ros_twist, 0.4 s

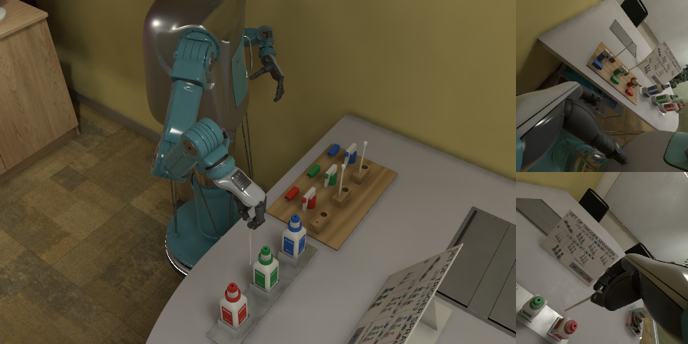R 280 -679 392, 2 1 -100, 89 -45 1, 5, tips 15 35 124, 21 56 126, 3 55 126. L 190 133 183, -32 -92 -22, -80 14 58, 96, tips 15 12 123, 21 -106 124, 4 -106 125. Base. Camera 428 -1448 1281, -12 71 -69, 99 16 -1

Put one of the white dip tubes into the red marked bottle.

right_twist: {linear: {x: -0.085, y: -0.096, z: -0.043}, angular: {x: 0.00, y: 0.00, z: 0.00}}
right_gripper: {position: 0.000}
right_thumb: {thumb_x: 0.000, thumb_y: 0.000, thumb_z: 0.000}
right_index: {index_x: 0.000, index_y: 0.000, index_z: 0.000}
right_middle: {middle_x: 0.000, middle_y: 0.000, middle_z: 0.000}
left_twist: {linear: {x: 0.000, y: 0.000, z: 0.000}, angular: {x: 0.00, y: 0.00, z: 0.00}}
left_gripper: {position: 0.096}
left_thumb: {thumb_x: 0.000, thumb_y: 0.000, thumb_z: 0.000}
left_index: {index_x: 0.000, index_y: 0.000, index_z: 0.000}
left_middle: {middle_x: 0.000, middle_y: 0.000, middle_z: 0.000}
cmd_vel: {linear: {x: 0.000, y: 0.000}, angular: {z: 0.000}}
